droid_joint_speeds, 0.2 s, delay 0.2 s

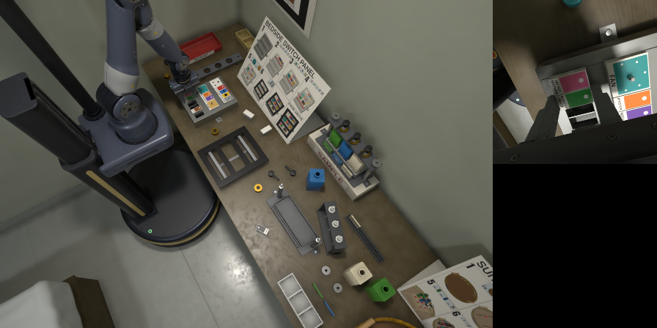R joints -15 33 129 0 19 -76, 303 63 64, 0 0 -100, 100 0 0, 44. Torso joints 540. Base. Camera 132 -761 1122, 19 37 -91, 86 -51 -3

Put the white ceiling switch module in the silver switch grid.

[0.03, -0.02, 0.01, -0.01, 0.02, 0.00, 0.47, 0.001, 0.000, 0.000, 0.00]
